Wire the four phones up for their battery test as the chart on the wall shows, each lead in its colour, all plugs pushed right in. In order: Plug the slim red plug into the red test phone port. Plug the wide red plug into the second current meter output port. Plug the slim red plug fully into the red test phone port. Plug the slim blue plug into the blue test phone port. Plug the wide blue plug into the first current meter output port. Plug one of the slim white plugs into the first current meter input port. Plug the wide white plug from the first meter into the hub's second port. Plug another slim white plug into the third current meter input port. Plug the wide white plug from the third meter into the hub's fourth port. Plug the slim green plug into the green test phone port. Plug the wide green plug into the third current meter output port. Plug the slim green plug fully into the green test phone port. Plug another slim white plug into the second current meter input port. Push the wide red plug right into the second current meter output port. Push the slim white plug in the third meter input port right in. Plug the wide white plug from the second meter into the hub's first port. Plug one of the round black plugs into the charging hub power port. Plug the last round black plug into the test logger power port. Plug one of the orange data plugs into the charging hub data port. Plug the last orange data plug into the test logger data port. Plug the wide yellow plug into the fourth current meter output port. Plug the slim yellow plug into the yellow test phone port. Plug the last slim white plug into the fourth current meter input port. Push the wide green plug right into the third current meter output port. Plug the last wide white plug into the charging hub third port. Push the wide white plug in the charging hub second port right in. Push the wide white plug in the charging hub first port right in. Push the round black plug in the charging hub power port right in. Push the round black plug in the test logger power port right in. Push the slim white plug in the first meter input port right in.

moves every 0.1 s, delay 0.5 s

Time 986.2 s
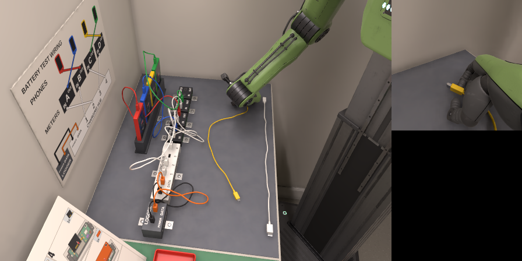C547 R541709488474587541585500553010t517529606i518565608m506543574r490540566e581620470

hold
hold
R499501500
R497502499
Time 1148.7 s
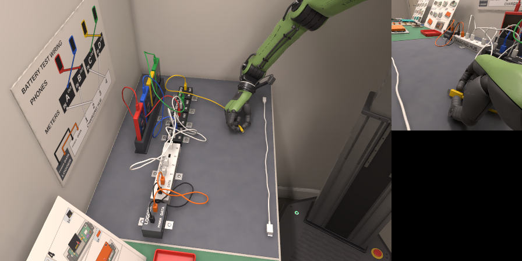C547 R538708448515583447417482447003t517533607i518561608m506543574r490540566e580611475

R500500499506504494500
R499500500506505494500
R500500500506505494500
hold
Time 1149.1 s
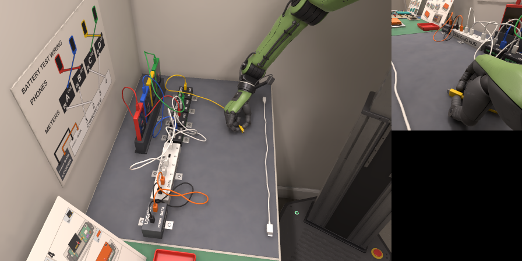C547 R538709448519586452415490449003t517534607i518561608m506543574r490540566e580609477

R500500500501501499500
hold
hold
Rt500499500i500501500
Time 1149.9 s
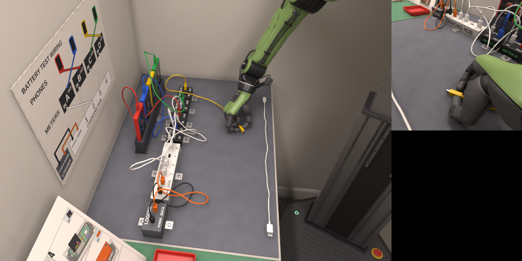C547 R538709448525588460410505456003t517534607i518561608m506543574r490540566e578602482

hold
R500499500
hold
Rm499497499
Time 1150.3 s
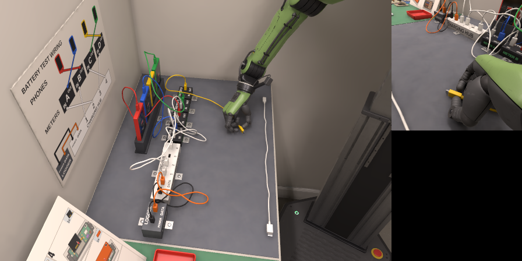C547 R537709448523588457411501454005t517532607i518562608m506543574r490540566e579604481

hold
Rm499497500
Rm500498501
Rm500499502
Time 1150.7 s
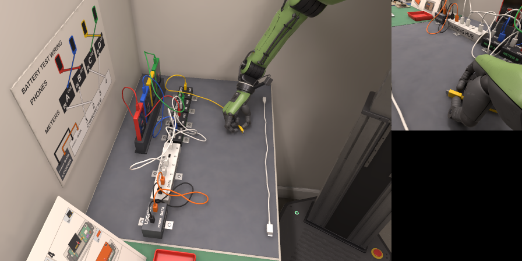C547 R537709448523587457411500454006t517532607i518562608m506543574r490540566e579604480

Rm500499502
Rm500499502
Rm500499502
Rm500499502
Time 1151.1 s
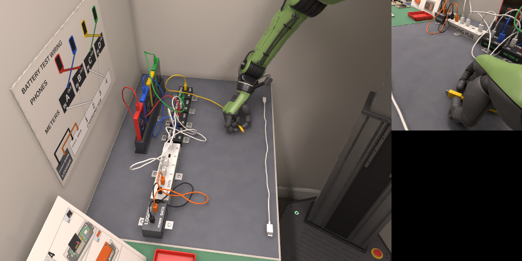C547 R537709448523587457411500454005t517531607i518562608m506540574r490540566e579604480

Rm500499502
Rm500499502
Rm500499502
Rm500499502
Rm500499502
Rm500499502
Rm500499502
R501500500m500499502
Rm500500502
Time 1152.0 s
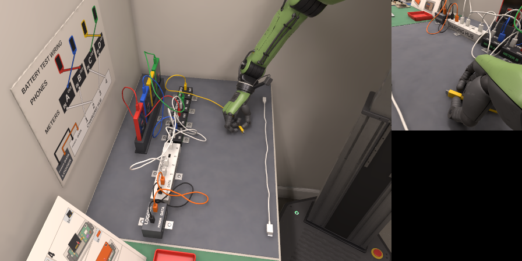C547 R537709448523587457411500454003t517531607i518562608m506537579r490540566e579604480

Rm500500502
Rm500500502
Rm500500503
Rm500502504
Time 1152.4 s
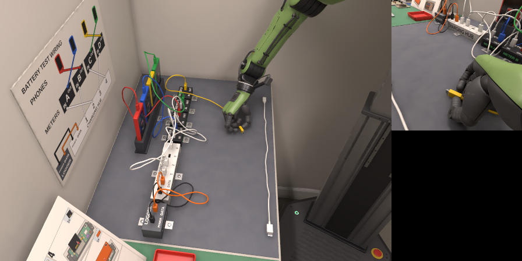C547 R537709448523587457411500454003t517531607i518562608m506536582r490540566e579604480

Rm500502505
Rm500502505
hold
hold
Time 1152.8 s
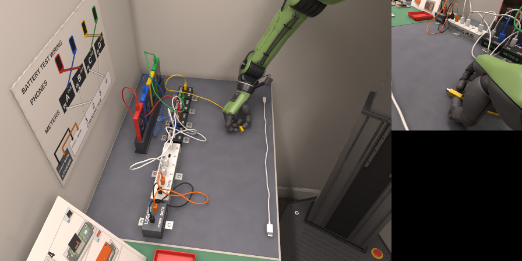C547 R537709448523587457411500454002t517531607i518562608m506535584r490540566e579604480

Rm500500502
Rm500499502
Rm499499501
Rm499499501
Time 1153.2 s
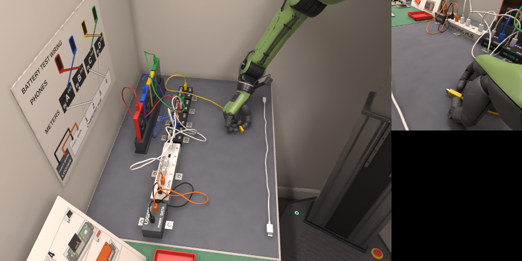C547 R537709448523587457411500454003t517531607i518562608m506537589r490540566e579604480

Rm499499502
Rm500500502
Rm501501503
Rm501502504
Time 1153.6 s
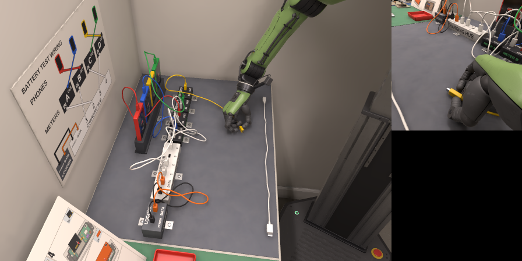C547 R537709448523587457411500454003t517531607i518562608m506537591r490540566e579604480

R502500500m501503504
R503500500500499500500m500503505
R504500500
R504500500
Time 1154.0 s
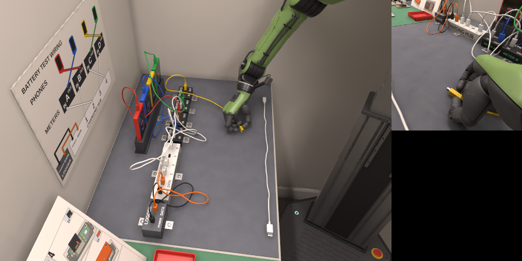C547 R537709448523587457411500453003t517531607i518562608m505536592r490540566e579604480

Rm499500502
Rm499498501
Rm499497500
R500500500m499497500
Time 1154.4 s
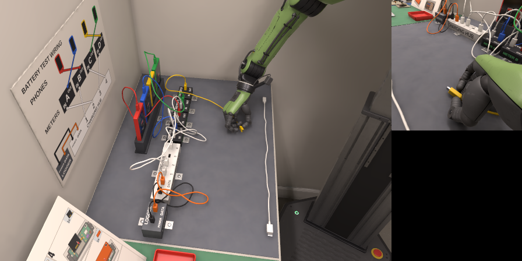C547 R537709449523588458412500453003t517531607i518562608m506537594r490540566e579604481

Rm500497500
Rm500499501
Rm501501503
Rm501504505
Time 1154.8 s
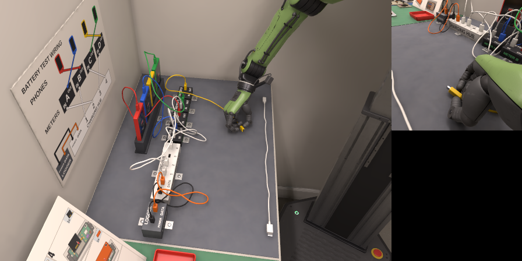C547 R538709449523588458412501452003t517531607i518562608m506537595r490540566e579603481

R501500500499500500500m500502503
R501500499495499502500m499500500
R501499499493499503500m499498498
R501498498495499501500
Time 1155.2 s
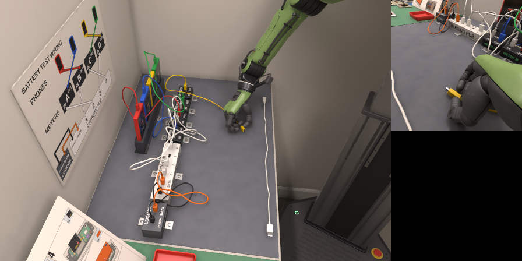C547 R538709449523588458412501453002t517531607i518562608m505534595r490540566e579604481

R501498498
hold
Rm500503491
Rm501506486
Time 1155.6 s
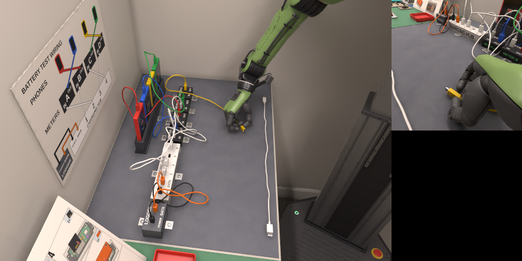C547 R538708449523587455412498452003t517531607i518562608m506535596r490540566e579605480

Rm501505489
Rm500504494
Rm500503495
Rm500502497
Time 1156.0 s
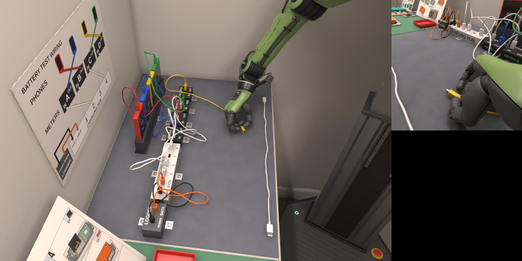C547 R538708448522585452413495452002t517531607i518562608m505534595r490540566e579606479

Rm500503496
Rm500502497
hold
Rm500501499
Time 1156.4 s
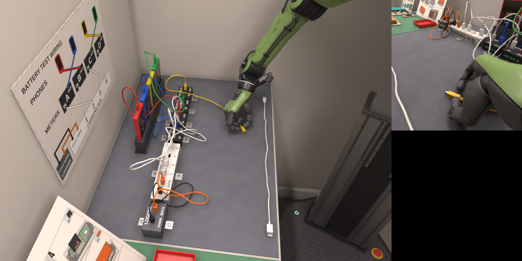C547 R538708448522585452413495452004t517531607i518562608m506539581r490540566e579606479

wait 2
R503500500500499501500
R505500501
R506500502500499500500
R505500502
R505500501
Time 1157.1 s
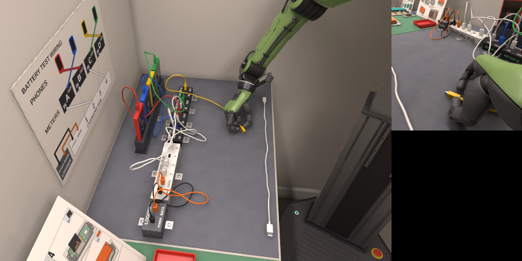C547 R538708448522585452413495452006t517531607i518562608m506543574r490540566e579606479

R504500501
R504499502500499500500
R504499502
R504500501
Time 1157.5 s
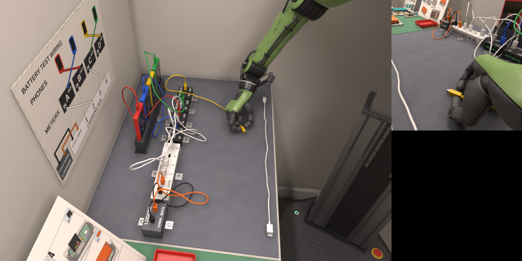C547 R540708449522585452413495450006t517531607i518562608m506543574r490540566e580606479

R503500501
hold
hold
hold
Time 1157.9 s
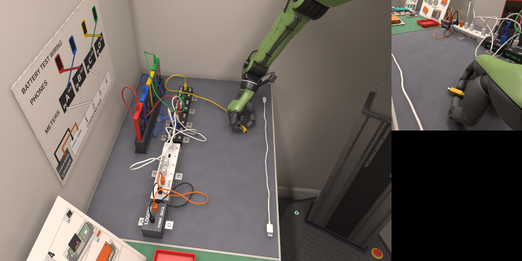C547 R541708449523585452414495450006t517531607i518563608m506543574r490540566e581606480

R500499500500499500500
R500498500
R501498500
R503499500
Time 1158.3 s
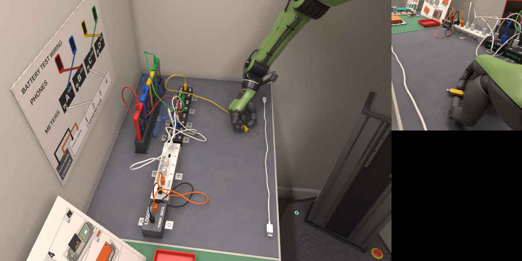C547 R542708450523585452414495449006t517531607i518563608m506543574r490540566e581606480

R503500501
R503501501
R503501501
R503501501i500499500
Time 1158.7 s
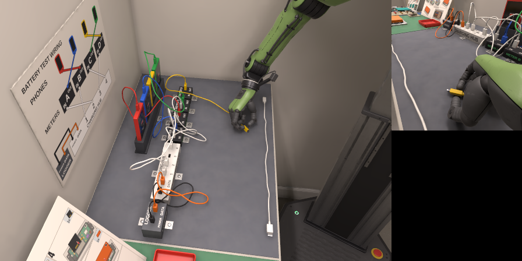C547 R542707450523585452414495449006t517531607i518563608m506543574r490540566e581605480

hold
hold
hold
Rm500499502
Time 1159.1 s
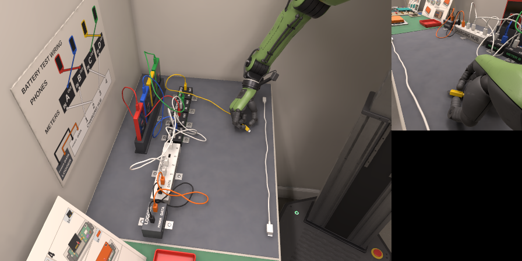C547 R543707450524585452414495448006t517531607i518562608m506543574r490540566e582605481

R501500500m500500503
hold
Rm500500503
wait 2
Rm500499502
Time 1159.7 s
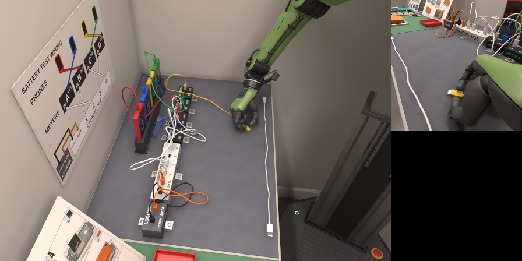C547 R544708451524585452414495448005t517532607i518561607m506543575r490540566e582605481

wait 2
Rm500499502
Rm500500503
hold
Rm500501503
hold
Rm499500502
Rm499499502
hold
Rm500500502
Rm500500502
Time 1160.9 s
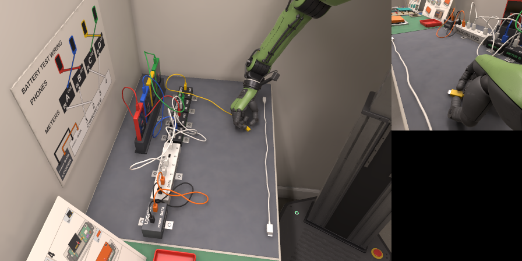C547 R544708451524585452414495448005t517532607i518561607m506542584r490540566e582605481

Rm500500502
Rm500500502
Rm500497500
Rm500500502
Rm500500502
Rm500501503
Rm500502504
hold
Rm500503505
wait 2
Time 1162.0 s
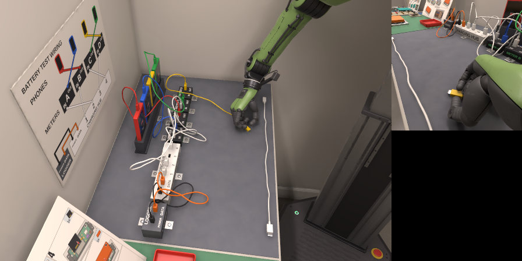C547 R544708451524585452414495448003t517532607i518561607m506539589r490540566e582605481

Rm499502504
hold
Rm499501503
Rm500500502
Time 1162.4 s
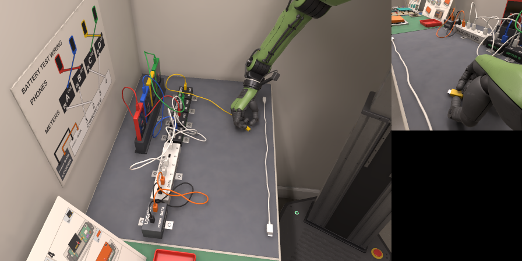C547 R544708451523585452415495448004t517532607i518561607m506540591r490540566e582605481

Rm500499502
Rm501499501
R500500499m501499501
R500500498m501499502
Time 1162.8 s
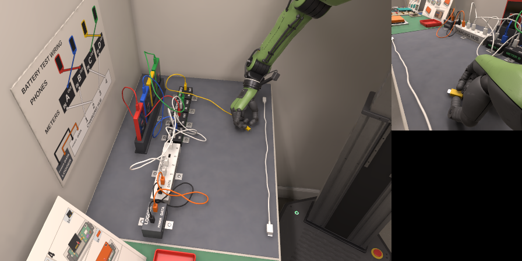C547 R544707451523585452415495448004t517532607i519561607m505540592r490540566e582605481

R499500498m500500502
R498500498m499501503
Rm499503505
hold
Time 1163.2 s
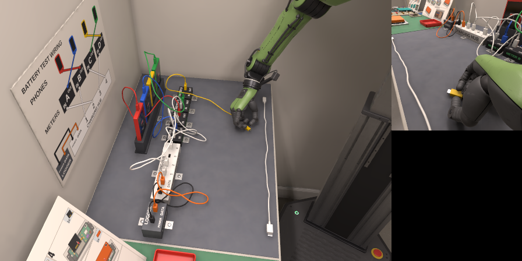C547 R544707451523585452415495448003t517532607i519560607m506539593r490540566e582605481

Rm499503505
Rm499503504
hold
hold
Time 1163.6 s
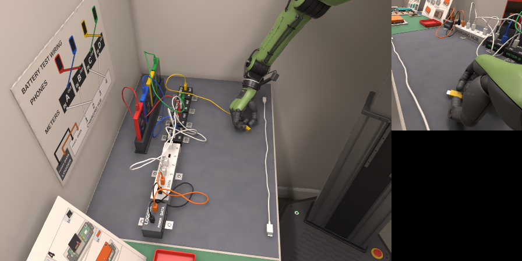C547 R543708450523585453414495448003t517532607i518560607m506538594r490540566e582605481

Rm500501503
Rm500500502
Rm501499501
R501500498m501499501
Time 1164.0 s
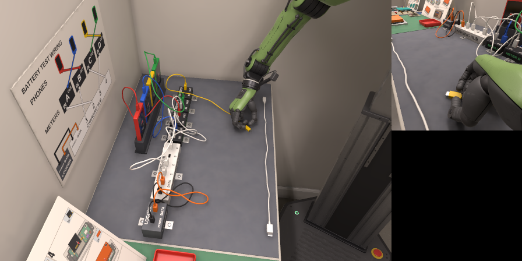C547 R543708450523585453414495449004t517532607i518561608m505540597r490540566e582605481

R501501498502500500500m501499501
R501503499503500500500
R501504499504500500500m500500502
R502504499504500500500m499501503
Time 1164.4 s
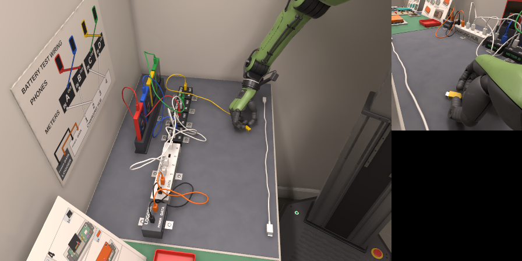C547 R543708450523585453414495449004t517532607i519562608m505540598r490540566e582605481

R502503500503500500500m499503504
R502504500502500500500m499504505
hold
Rm500504505
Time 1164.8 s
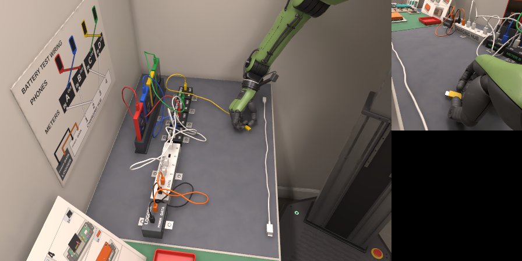C547 R543708450523586455414496448003t517532607i518561608m506538596r490540566e581605481

R503502500m500504505
hold
Ri500499500m500502501
Ri500495500m501504481
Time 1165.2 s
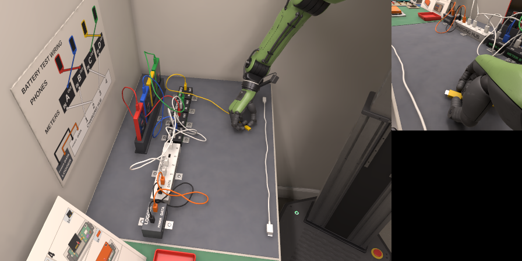C547 R542709450523588459415498448003t517531607i518561608m505538594r490540566e581604482

hold
R502501500500500500500i500495500
Ri500499500
Rt500503499i500497498m500500498r500500499
